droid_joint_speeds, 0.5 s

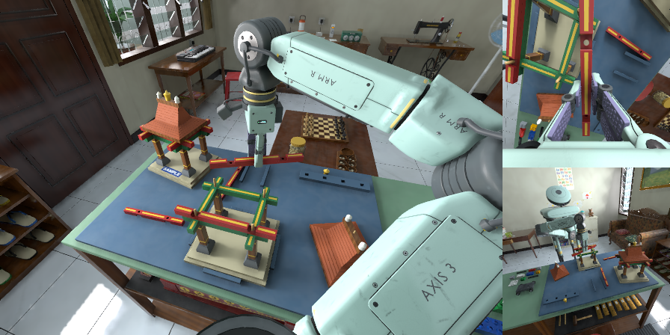R joints 67 114 -69 108 -60 101 -45, 641 -43 246, 0 0 -100, 100 6 0, 15. Torso joints 610. Base. Camera 240 -5 567, 75 -4 -66, -6 -100 0

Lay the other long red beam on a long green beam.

[-0.02, 0.01, 0.12, 0.23, 0.10, -0.03, 0.92, 1.00, -0.002, 0.000, 0.000, 0.000]
